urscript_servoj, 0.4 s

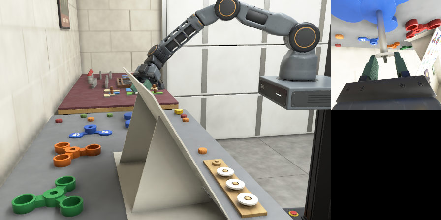R joints 11 62 68 64 50 68, 702 3 140, 42 62 -67, -83 55 -1, 41. Torso joints 594. Base. Camera 645 1201 360, -4 -97 -25, -100 4 -1
servoj([0.1980, 1.0836, 1.1794, 1.1226, 0.8680, 1.1899])
rq_move(144)
set_torso([0.594])
set_base([0.000, 0.000, 0.0000])

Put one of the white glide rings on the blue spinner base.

servoj([0.1980, 1.1972, 1.1222, 1.1674, 0.8441, 1.1215])
rq_move(160)
set_base([0.000, 0.000, -0.0001])
